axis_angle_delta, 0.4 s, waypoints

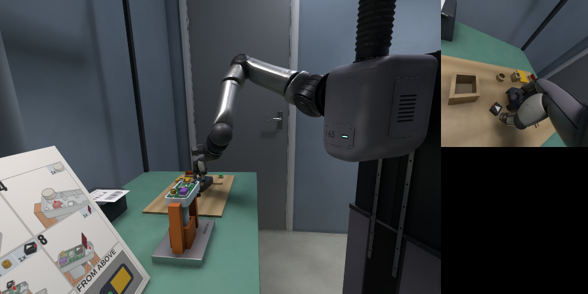R 421 -290 60, 16 6 -99, 31 -95 0, 20, tips 12 17 104, 13 61 106, 6 37 62, -8 34 55. Base. Camera 499 407 329, -22 -95 -21, -97 23 -4

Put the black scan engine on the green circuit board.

position: 0.6 0.2 -3.8; rotation: -0.31 -0.61 -0.73 0.8; thumb: 0.0 0.0 0.0; index: 0.1 0.1 0.0; middle: 0.0 0.0 0.0; ring: 0.0 0.0 0.0
base: 0.0 0.0 0.0
